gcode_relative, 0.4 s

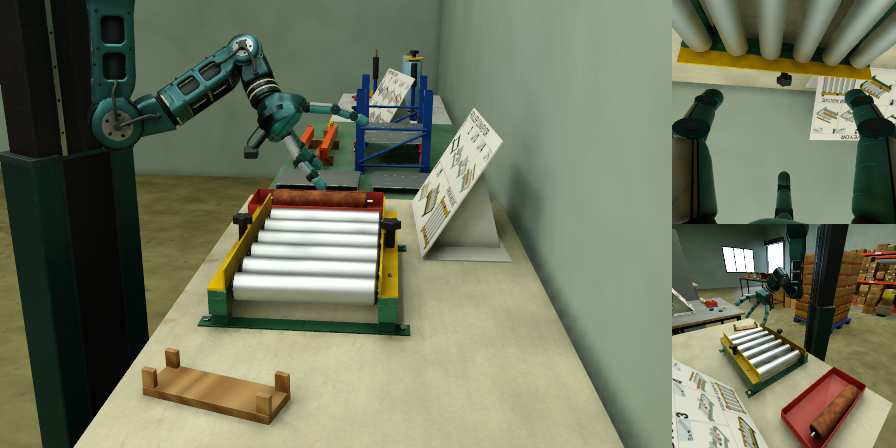R 360 221 261, 61 47 -63, -29 88 38, 148, tips 0 -84 153, 73 42 153, -73 42 153. Base. Camera 1078 -813 551, -53 78 -32, 82 57 1

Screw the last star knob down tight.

G91 G1 X-10.9 Y-8.7 Z6.9 A2.3 B-2.1 C0.1 S147.8
